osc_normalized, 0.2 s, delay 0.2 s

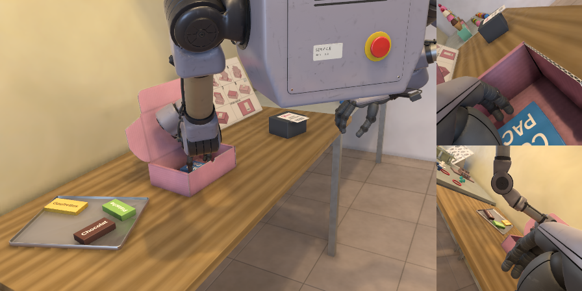R 290 -240 982, 6 34 -94, 16 93 34, 34, tips 15 22 125, 23 71 126, 5 71 125, -13 72 122, -33 72 109. L 597 161 812, 0 0 -100, -65 76 0, 75, tips 15 -1 125, 25 -91 125, 5 -92 125, -11 -40 66, -27 -38 60. Base. Camera -679 341 1387, 91 -18 -37, -22 -97 -6

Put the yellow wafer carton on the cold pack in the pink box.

[0.000, 0.000, 0.000, 0.000, 0.000, 0.000, 0.28, 0.000, 0.000, 0.000, 0.000, 0.000, 0.000, 0.000, 0.000, 0.000, 0.000, 0.000, 0.000, 0.000, 0.000, 0.000, 0.000, 0.002, 0.052, 0.000, 0.000, 0.000, -0.57, 0.000, 0.000, 0.000, 0.000, 0.000, 0.000, 0.000, 0.000, 0.000, 0.000, 0.000, 0.000, 0.000, 0.000, 0.000, 0.000, 0.000, 0.000]
